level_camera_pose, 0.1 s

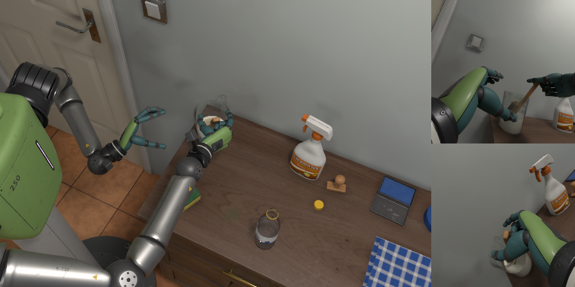R 6 1014 762, -17 24 95, 98 -2 18, 46, tips 15 5 125, 15 88 126, 7 44 74, -10 40 65, -21 39 59. L -161 1072 753, 97 16 16, 0 70 -71, 95, tips 15 9 124, 21 -102 126, 4 -102 125, -13 -102 122, -28 -101 104. Camera 2049, 1 84 55, 100 -1 0
R501754441483524595598498518046t500500500i500500500m500500500r500500500l500500500 L460768438597516516500570429095t500500500i500500500m500500500r500500500l500500500

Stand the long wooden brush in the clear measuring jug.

R502754439483524595598498518046t500501500 Lr500500499
